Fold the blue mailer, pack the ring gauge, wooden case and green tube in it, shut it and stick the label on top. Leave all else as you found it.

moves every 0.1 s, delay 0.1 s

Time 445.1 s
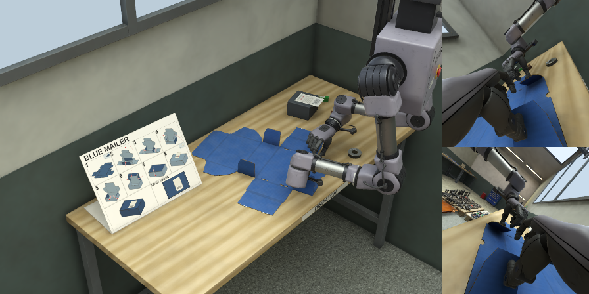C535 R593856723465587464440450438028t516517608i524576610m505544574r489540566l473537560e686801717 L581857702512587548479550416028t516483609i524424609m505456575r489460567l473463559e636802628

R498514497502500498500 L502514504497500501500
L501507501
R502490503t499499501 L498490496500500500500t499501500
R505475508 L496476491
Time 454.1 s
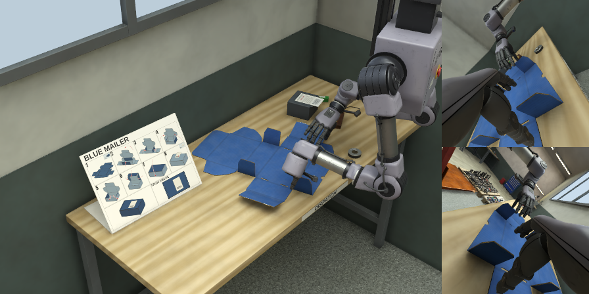C535 R600846742468594490445473421096t515488623i526606624m505606625r484606622l460602603e694800725 L570846686491594533463528411096t515512623i526394624m505394625r484394621l461400604e635800617

hold
Rt500506502i500498501m500497501r500498500l500499501 L500500500500500501500t500493502i499506501m500502500r500503500l500502501
R501500500502500502500t500510501i499494501m500494500r501494500l501496502 L501500500500500503500t500489502i499509501m500505500r501506500l501505502
R502500500505499503500t500512501i499491501m500491500r501491500l501494503 L502500500500500505500t500487501i499511501m500509500r501509500l502507503
R502501500505499503500t500511500i499490500m500489500r501490500l502493503 L502500499500501507500t500488500i499510500m500510500r501510500l502507503
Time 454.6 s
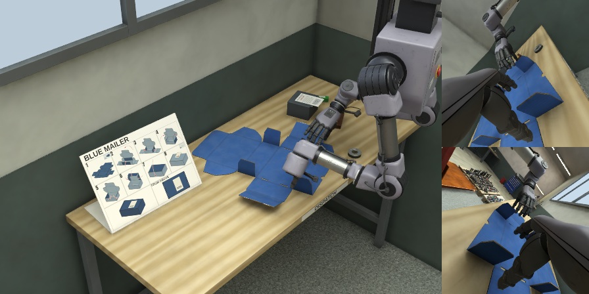C535 R601846742465594493446474420087t515498625i525599626m505600625r484600622l461599605e694800723 L570846687487594533462526411085t515501625i525404625m505399625r484400621l462407608e637800618

R501501500505499503500t500510500i499491500m500489500r501490500l501495503 L501500499500501507500t500490500i499510500m500511500r501511500l501506502
R501500500505499503500t500510500i499491500m500489500r501490500l501495502 L501500500499501506500t500490500i499511500m500511500r501511500l501507501
R502500500505500503500t500511500i499490500m500489500r501489500l501494503 L502501500499501505500t500490500i499511500m500511500r501511500l502509500
R501500500504500503500t500511500i499489500m500489500r501489500l502492502 L501501500500501505500t500489500i499511500m500511500r501510500l502510500
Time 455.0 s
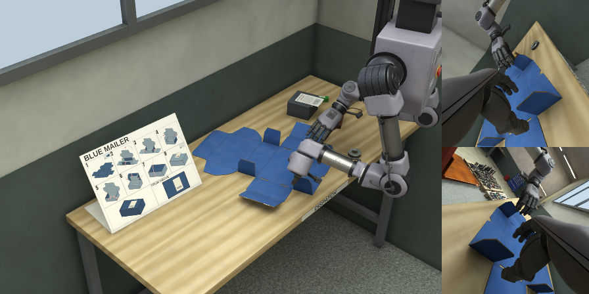C535 R601846742462592499448478417065t515508625i524589625m505588625r485589622l462592608e695800721 L570846686480592533459522412062t515490625i524416626m505411625r486412621l464415610e640799619

R501500500504499503500t500510500i499489500m500489500r501489500l502490501 L501500500500500505500t500490500i499511500m500511500r501510500l502509500
R501501500504499503500t500509500i499489500m500489500r501489500l502490500 L501500500500500504500t500491500i499507500m500511500r501511500l502509500
R502501500503499502500t500508500i499489500m500493500r501490500l502490500 L501501500500501504500t500498500i500505500m500511500r501510500l501504500
R501501499503499502500t500502500i500495500m500495500r500495500l502490500 L501501499500501504500t500497500i500504500m500505500r500505500l501504500
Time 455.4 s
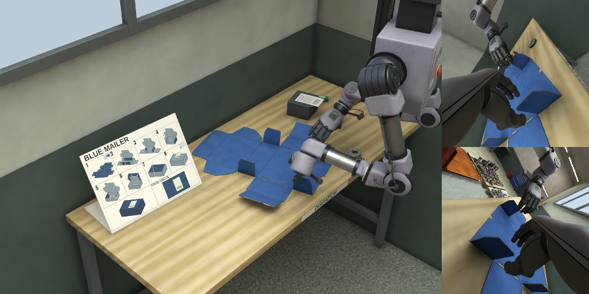C535 R601846742458591504450481415036t515522625i523573626m505573625r487573622l465578609e697799717 L571846686473590533456519412036t515478625i523428626m505427626r487427621l467428610e644799620

R500500500t500503500i500496500m500496500r500497500l501494500 L501500500500501503500t500499500i500502500m500500499r500503500
R500500500502500501500t500506498i500496499l501495500 L501500500500500502500t501490498i500505499m500501499
R500500501502500501500t500501500i500499500m500499500l500499500 L500501501500500502500t500499500i500501500m500502500
R500501500501500501500r500499500l500498500 L500501500t500496499i500503499m500501500
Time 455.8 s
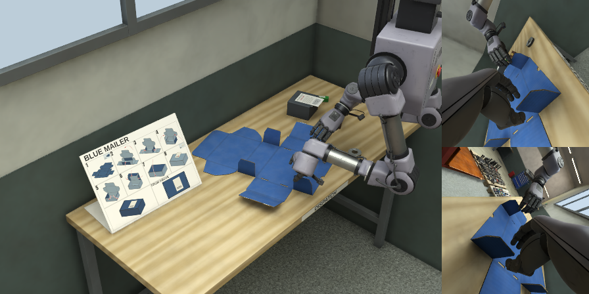C535 R601846742456590507451483415027t515527624i522568625m505569625r487570622l467571609e697798716 L571847686470589534455518413027t515473624i522432625m505429625r487430621l467430610e645798621

Rt500498501 L500501500t500503500i500498500m500501500
R500502500 L500502500t500502500m500501500
R500504500 L500503500
R500505500 L500505500
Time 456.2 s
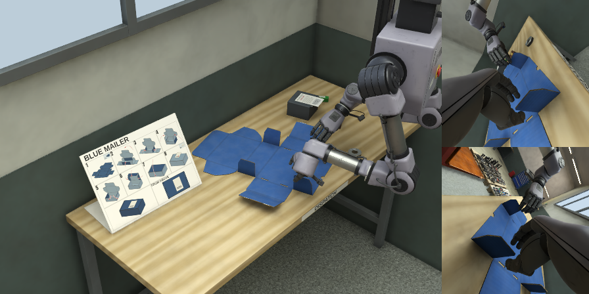C535 R601847742456589507451482415030t515524625i522569625m505570625r487570622l467570609e697798716 L571847686470589534455517413030t515476624i522431625m505431625r487430621l467430610e646798621

R500506500 L500506500
R500505500 L500505500
R500503500 L500504500
R500502500
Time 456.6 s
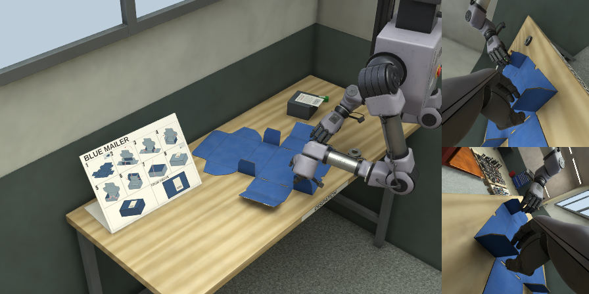C535 R601849742456589507451482415030t515525625i522569625m505570625r487570622l467570609e697798716 L571849686470589534455517413030t515476624i522431625m505431625r487430621l467430610e645798621

R500501500
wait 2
Rt500503500i500498500m500498500r500498500l500498500 Lt500499500i500501500m500501500r500502500l500502500
Rt500506500i500495500m500495500r500495500l501495500 Lt500496500i500504500m500504500r500505500l501505500
Rt500506500i499495500m500495500 Lm500504500l501505500
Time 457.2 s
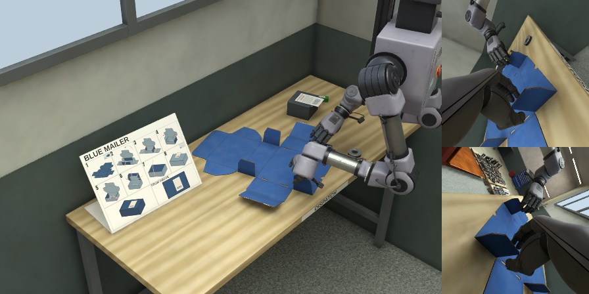C535 R601850742456589507451482415029t515525625i522569625m505569625r487569622l467570609e697798716 L571850686470589534455517413030t515476624i522431625m505431625r487431621l467430610e645798621

Rt500505500i499494500m500495500r500495500l501495500 Lt500496500i500504500m500504500r500505500l501506500
Rt500505500i499494500m500495500r500495500l501495500 Lt500497500i500504500m500504500r500505500l501506500
Rt500505500i499494500m500495500r500495500l501495500 Lt500497500i500504500m500504500r500505500l501506500
Rt500505500i499494500m500495500r500495500l501495500 Lt500497500i500504500m500504500r500505500l501506500
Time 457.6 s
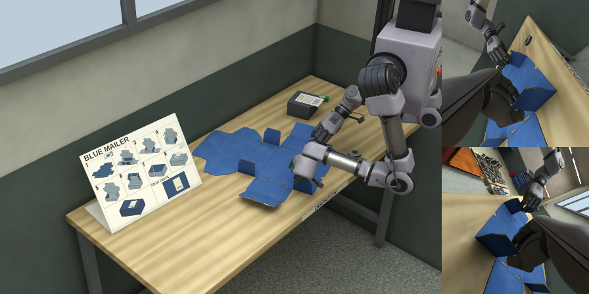C535 R602850742456589507451482415016t515532625i522562626m505563625r488563622l469563609e697798716 L571850686470589534455517413020t515471624i522436625m505436625r488437621l469438610e645798621

Rt500505500i499494500m500495500r500495500l501495500 Lt500497500i500504500m500505500r500505500l501507500
Rt500505500i499494500m500495500r500495500l501495500 Lt500497500i500504500m500504500r500505500l501507499
Rt500506500i499494500m500495500r500495500l501495500 Lt500496500i500504500m500505500r500505500
Rt500505500m500495500r500495500l501495500 Lt500496500i500504500m500505500r500505500
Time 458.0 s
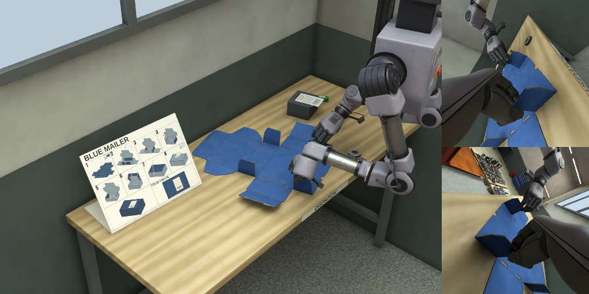C535 R602850742456589507451482415002t515538625i521554626m505556626r488556622l470556609e697798716 L571850686470589534455517413010t515467624i521441625m505442625r488444622l471447609e645798621

Rt501508498i500495498m500498499r501494500l501495500 Lt500496500i500504500m500505500r500505500
Rt502519492i499489495m500496497r501494500l501495500 Lt500496500i500504500m500505500
Rt504529486i499484493m500494496 Lt500496500i500504500
Rt504530485i499482492m500492496 Lt500499500i500500499m500501500r500502500l500501500
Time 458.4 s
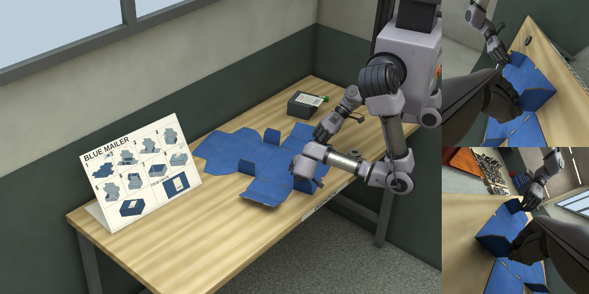C535 R602850742456589507451482415000t515540625i521553626m505555626r489550622l471551610e697798716 L571850686470589534455517413002t515464624i521445625m505447626r489449622l471448609e645798621

Ri498481492m500491496 L500500500t501488496i500505498m500503498r500502500l500502500
Ri498480491m500490495l500499500 Lt502477490i499510495m500506496
Lt503472487i499513494m500508495
Lt503475488m500509495
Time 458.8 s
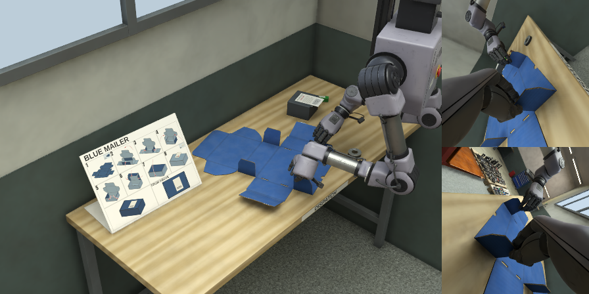C535 R601850742456589507451482415000t514542624i521554626m505555625r489548622l472549610e697798716 L571850686470589534455517413000t515460624i521448624m505447625r489451622l471450609e645798621

R499500498 L501500502t504475488i499514494m500510495r500501500l500501500
R498500496 L501500503
R497500498499500498500 L499499503499500498500m500511495
R496499501498499495500 L496499502497501495500
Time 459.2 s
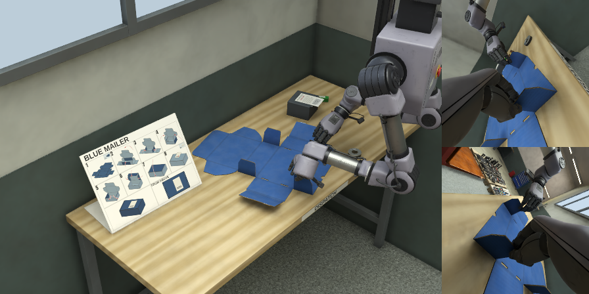C535 R601850742456589507451482415000t514542624i521553626m505555625r489548622l472548609e696798715 L571850687470589534455518413000t515460623i521448624m505447625r489452622l471450609e646798622

R492499504496499492500 L492499504496501492500
R489499505494499489500 L490499505495501489500
R489500506493498488500 L488500506494502487500
R488500506492498487500 L488500506493502486500
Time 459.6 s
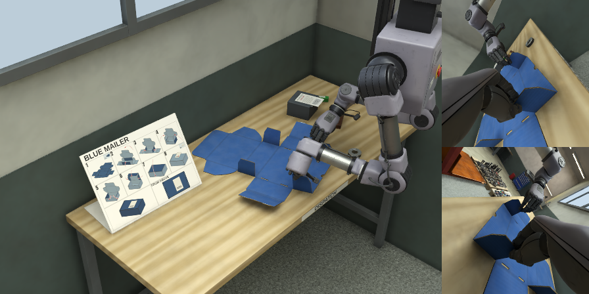C535 R598849743468595499450483415000t514542624i521553626m505555625r489548622l472548609e686802720 L569849688483595528455518412000t515460623i521448625m505447626r489452622l471451609e635802627

R488501507492499486500t506527487 L487501507493500485500
R487503507492500485500 L487502507493499485500
R486504507492501486500 L486504507494499486500
R486506508493501487500 L485506508494500487500
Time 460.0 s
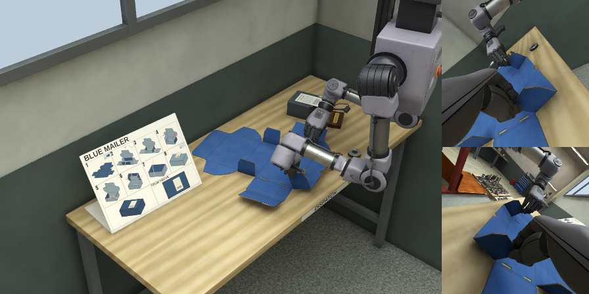C535 R594849745488598487447482417000t515542624i521553626m505555625r489548622l472548609e673804728 L565849691504598517459517411000t515459623i521448625m505447626r489452622l471451609e622804633

R484509508495500491500 L484509509496500490500
R482513509497499495500 L482513510498500494500
R483518508498500498500 L482518509
R485521507 L485521508t504477490i499515493m500513493
